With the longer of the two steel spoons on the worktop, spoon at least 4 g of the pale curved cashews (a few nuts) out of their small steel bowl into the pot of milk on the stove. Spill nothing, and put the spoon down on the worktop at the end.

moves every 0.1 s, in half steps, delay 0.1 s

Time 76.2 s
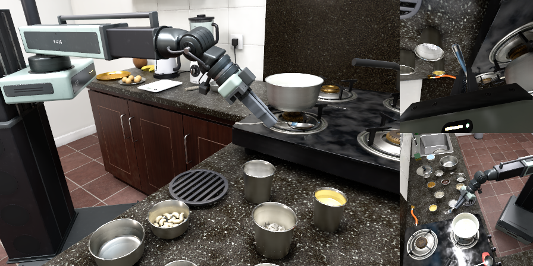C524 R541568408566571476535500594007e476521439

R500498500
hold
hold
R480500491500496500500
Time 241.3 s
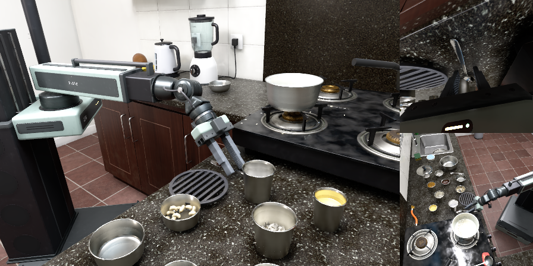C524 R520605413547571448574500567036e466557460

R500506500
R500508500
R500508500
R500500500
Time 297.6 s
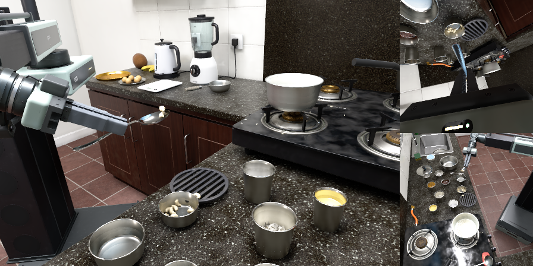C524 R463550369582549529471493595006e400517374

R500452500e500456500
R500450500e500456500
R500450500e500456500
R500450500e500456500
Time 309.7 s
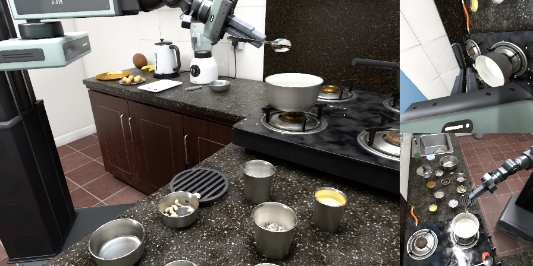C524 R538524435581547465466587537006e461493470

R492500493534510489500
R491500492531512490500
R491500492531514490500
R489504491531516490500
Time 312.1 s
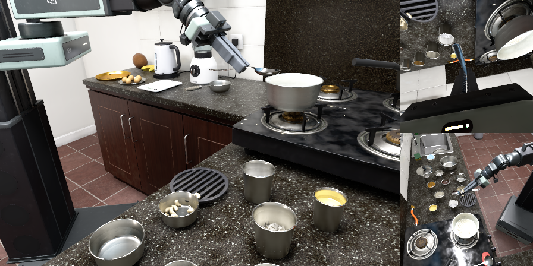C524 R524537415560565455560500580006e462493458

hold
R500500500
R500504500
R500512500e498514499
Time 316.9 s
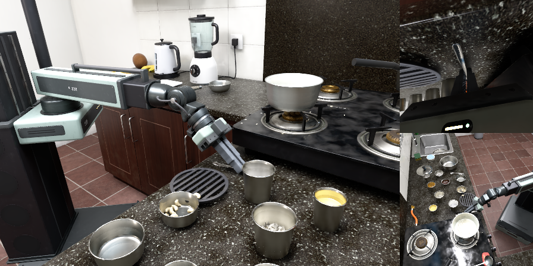C524 R524605415561565455560500580006e462562458

hold
hold
hold
hold
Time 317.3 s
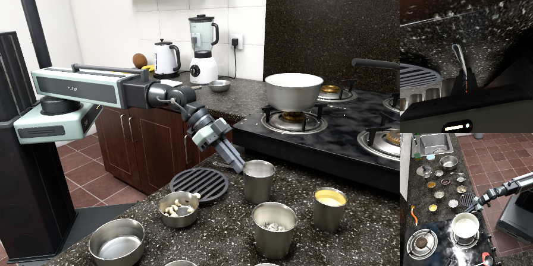C524 R524605415561565455560500580006e462562458

R500500500500500500534
hold
hold
hold
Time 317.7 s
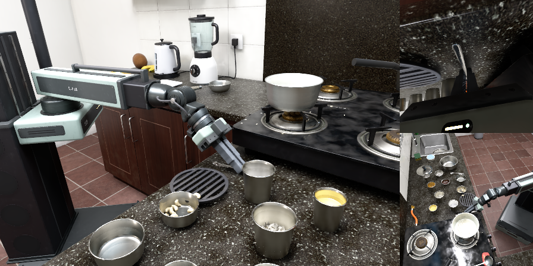C524 R524605415561565455560500580012e462562458

hold
hold
R500498500
R500492500e500492500
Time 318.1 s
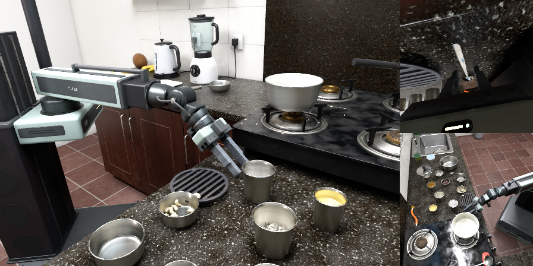C524 R524605415561565455560500580040e462562458

R500480500e500480500
R500468500e500468500
R500458500e499462502
R500448500e496456502
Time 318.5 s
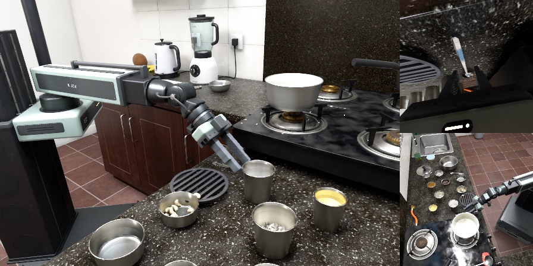C524 R524601415561565455560500580040e462558458

R500444500e494456503
R500446500e496456502
R500448500e497456501
R500450500e499456502
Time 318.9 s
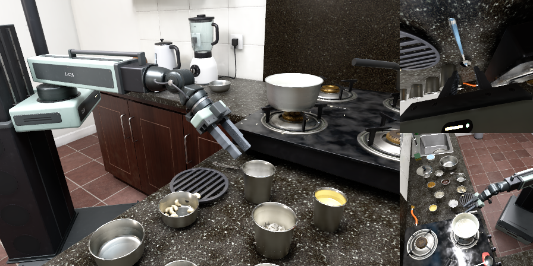C524 R524591415561564454560500580040e461548458

R500452500e500458500
R500448500e497456501
R500450500e497456501
R500452500e500456500
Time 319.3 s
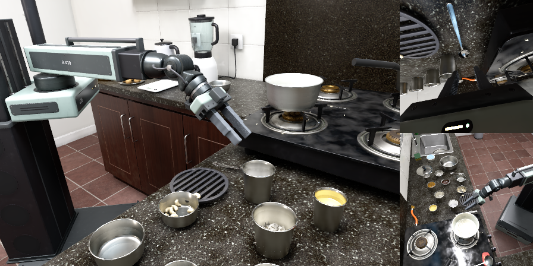C524 R524581415562564454560500580040e461538459

R500452500e500456500
R500450500e500458500
R500450500e497456501
R500450500e500456500
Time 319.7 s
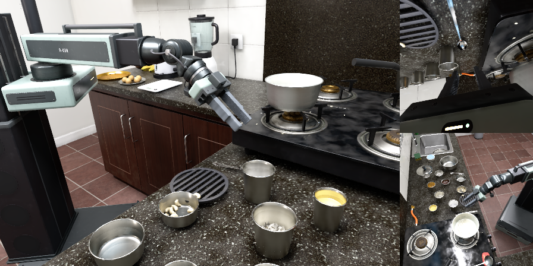C524 R524571415561564454560500580040e461528459

R500452500e500456500
R500456500e501456498
R500464500e505458496
R500476500e504472498
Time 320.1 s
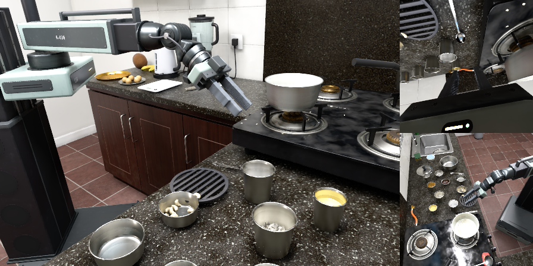C524 R524561415561565454560500580040e461518458

R500490500e501488498
hold
hold
R488516489505494507500
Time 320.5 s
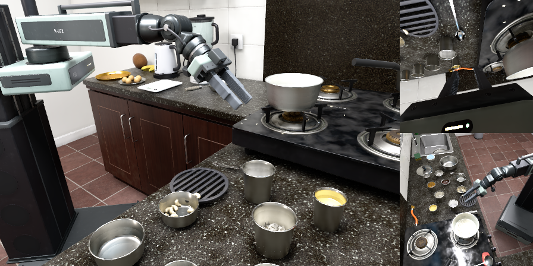C524 R524558415561565455560500580040e462514458

R474534473512488516500
R458552457517478526500
R446562450521470535500
R440562444520464542500
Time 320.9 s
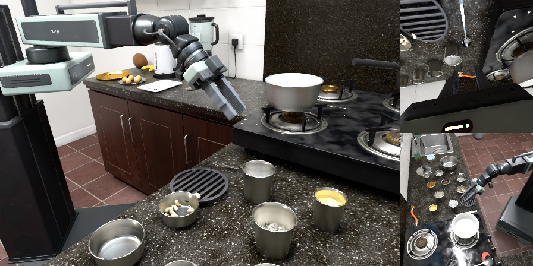C524 R519565410556575465552500585040e460514447

R439558442518458545500
R441548445515454546500
R443538446511450545500
R449526452505448540500
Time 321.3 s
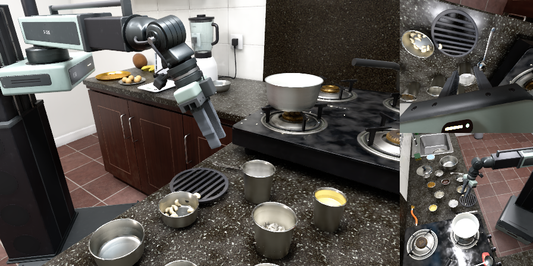C524 R505577397535593491523500597040e463514421

R455518458501444535500
R463510465496442530500
R470506471493438524500
R479502481493436517500
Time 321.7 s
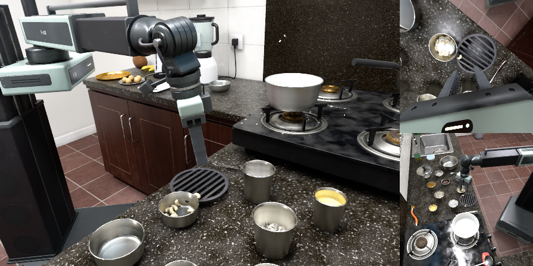C524 R496581388511599502481500598040e471514405

R485500487493436512500
R492500491495436509500
R496500495497438505500
R497500498497448501500
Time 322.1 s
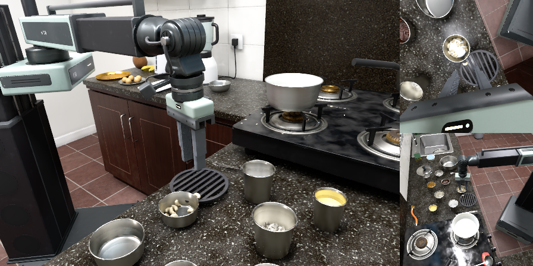C524 R492581385500600501437500578040e474514402

R498500499500464500500
R500500500500480500500
hold
hold
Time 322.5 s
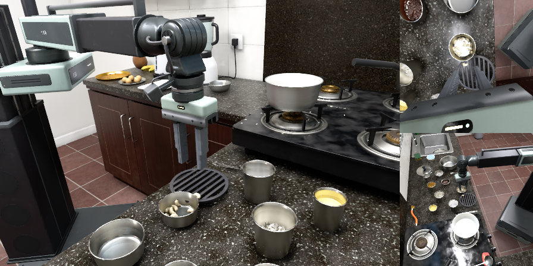C524 R492581384500600500417500557040e474514402

hold
hold
hold
R500510500e500510500
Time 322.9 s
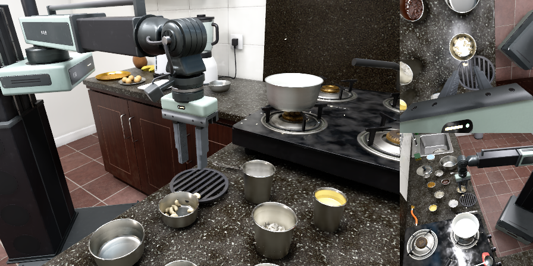C524 R492581384500600500417500556040e474514402

R500526500e500526500
R500542500e500538500
R500550500e500544500
R500552500e500544500
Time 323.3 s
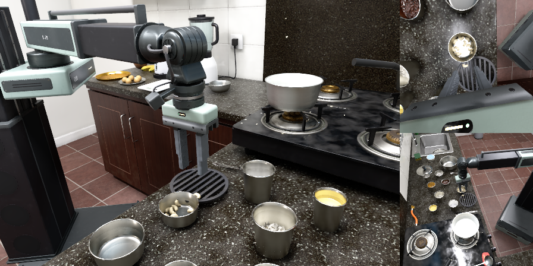C524 R492586384500600500417500556040e474519402

R500544500e500544500
R500530500e500530500
hold
hold
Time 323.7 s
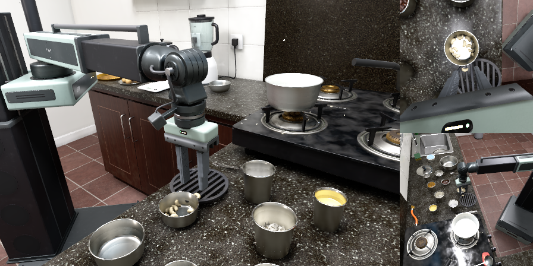C524 R492595384500600500417500556040e474528402

hold
hold
hold
hold
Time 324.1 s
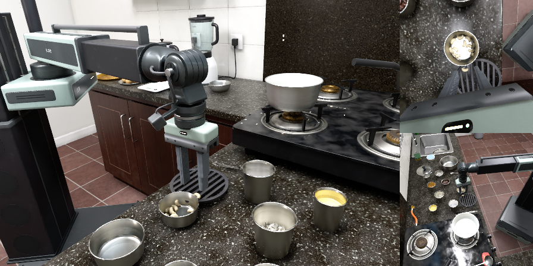C524 R492595384500600500417500556040e474528402

hold
hold
hold
hold
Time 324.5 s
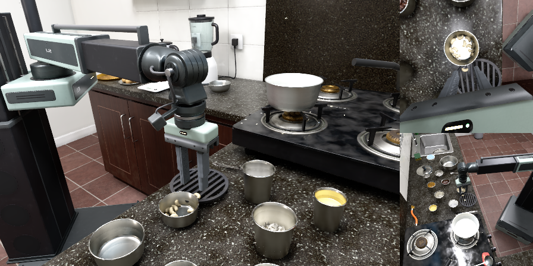C524 R492595384500600500417500556040e474528402

hold
hold
hold
hold
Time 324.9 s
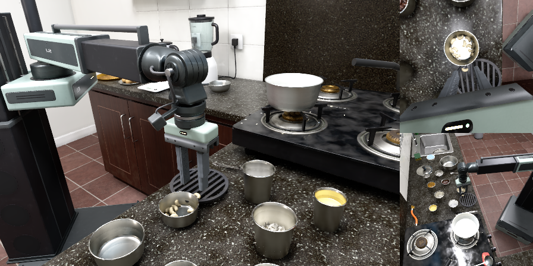C524 R492595384500600500417500556040e474528402

hold
hold
hold
hold
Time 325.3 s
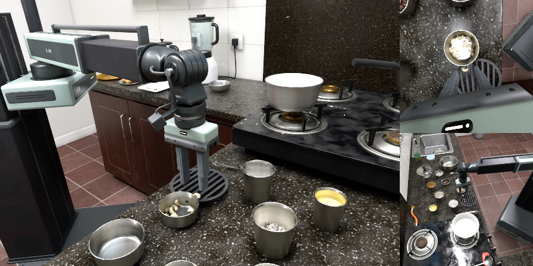C524 R492595384500600500417500556040e474528402

hold
hold
hold
hold
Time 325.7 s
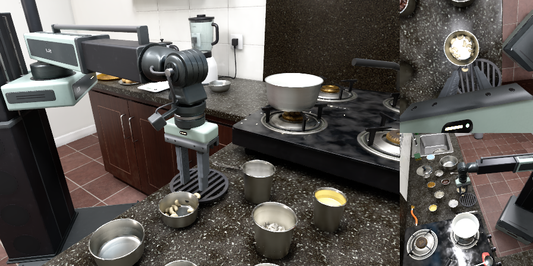C524 R492595384500600500417500556040e474528402

hold
hold
hold
hold
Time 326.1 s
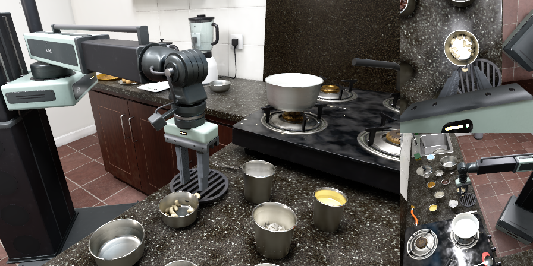C524 R492595384500600500417500556040e474528402

R501500498500514500500
R504500498500528500500
R505500499500534500500
R505500499500532500500
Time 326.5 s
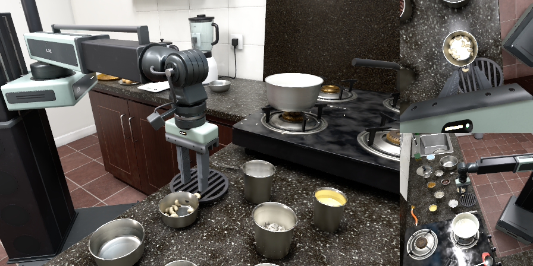C524 R492595384500600500424500565040e475528402

R504500498500520500500
hold
hold
hold
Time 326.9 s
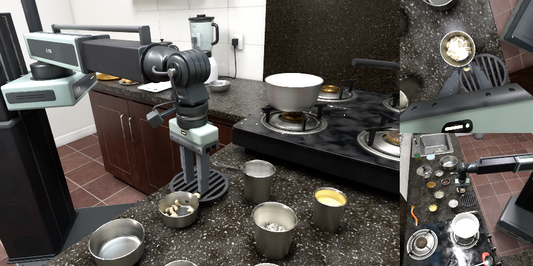C524 R493595384500600500435500576040e475528402

hold
hold
hold
R500502500
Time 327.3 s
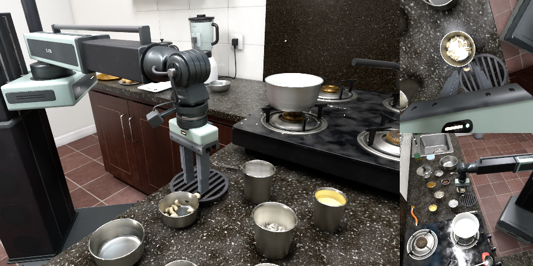C524 R493595384500600500435500576040e475528402

R500504500
R500504500
R500506500
R500508500
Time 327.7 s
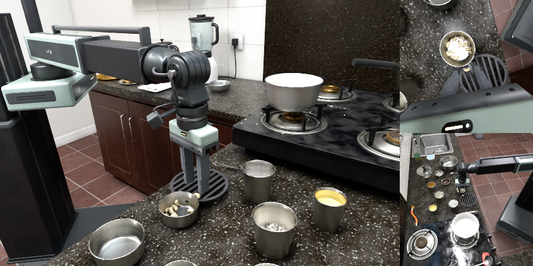C524 R493596384500600500434500576040e475529402

R500508500
R500508500
R499508502
R500510500
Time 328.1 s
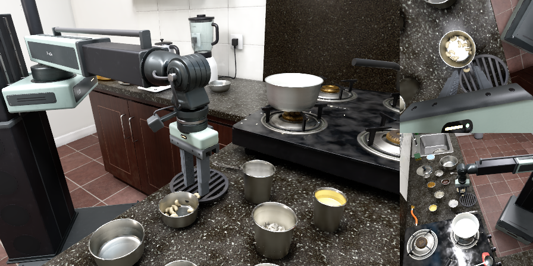C524 R493597384500600500434500576040e475530402

R500510500
R500508500
R500508500
R500508500
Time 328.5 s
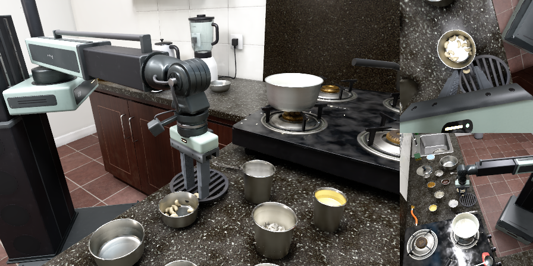C524 R493600384500600500434500576040e475533402

R500508500
R500506500
R500504500
R500504500
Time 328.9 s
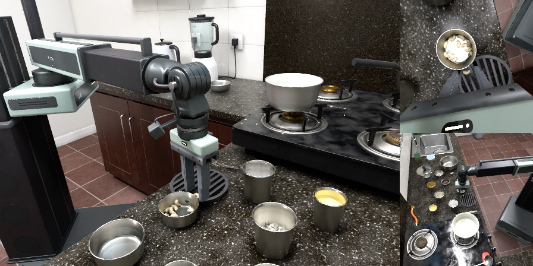C524 R493601384500600500434500576040e475534402

hold
hold
hold
hold
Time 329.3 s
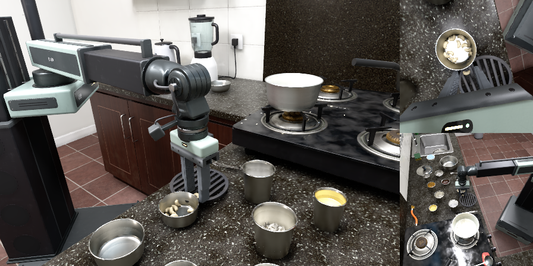C524 R493602384500600500434500576040e475535402

R500502500
R500504500
R500504500
R500502500
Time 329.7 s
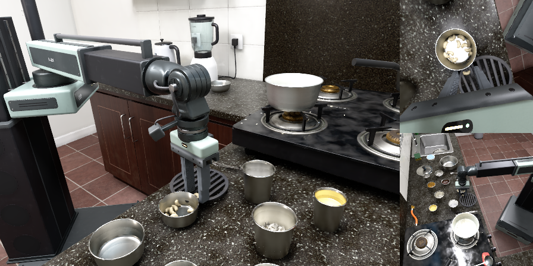C524 R493602384500600500434500576040e475535402

hold
hold
R500502500500500500497
hold
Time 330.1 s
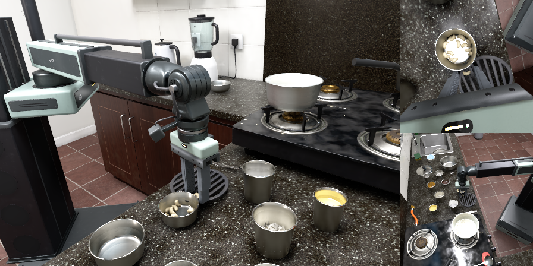C524 R493603384500600500434500576040e475535402

R500500500500500500496
hold
hold
R500498500500500500497
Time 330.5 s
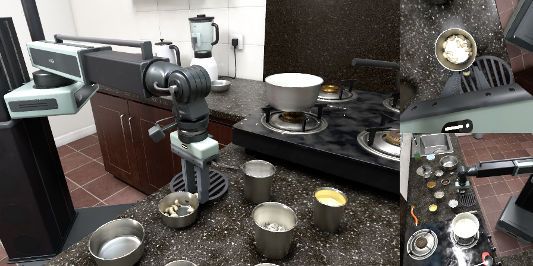C524 R493603384500600500434500576036e475536402

hold
R500500500500500500497
hold
R500500500500500500497
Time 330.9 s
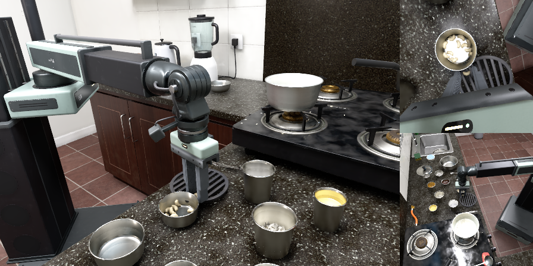C524 R493603384500600500434500576030e475536402

hold
R500500500500500500497
hold
R500500500500500500497
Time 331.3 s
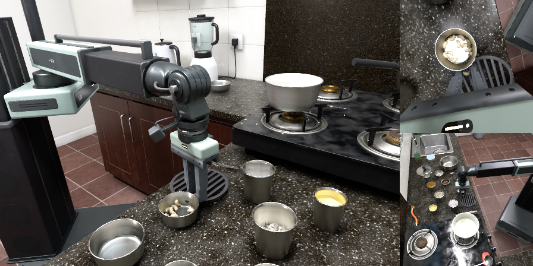C524 R493603384500600500434500576024e475536402

hold
R500500500500500500497
hold
R500500500500500500497
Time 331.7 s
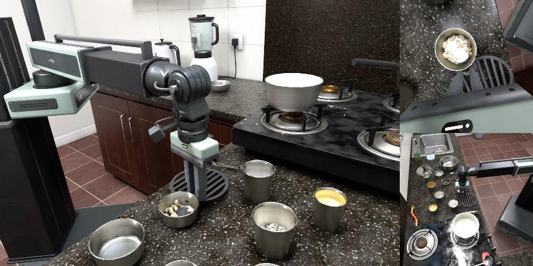C524 R493603384500600500434500576018e475536402

hold
R500500500500500500497
hold
R500500500500500500497
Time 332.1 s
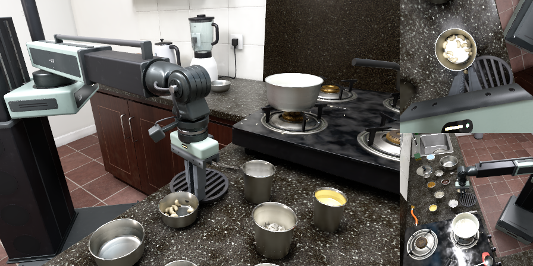C524 R493603384500600500434500576012e475536402

hold
R500500500500500500497
hold
hold
